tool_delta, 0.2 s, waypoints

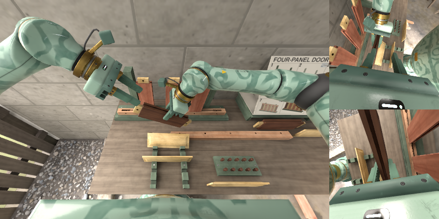R 7 390 283, -44 90 0, 1 0 100, 24. L -85 241 247, 70 71 1, 0 1 -100, 45. Base. Head 0 51. Camera 600, 0 78 62, 100 0 0

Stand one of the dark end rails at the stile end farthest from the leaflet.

R493480467501520500476 L500501500500500500500 B500500500 E499499
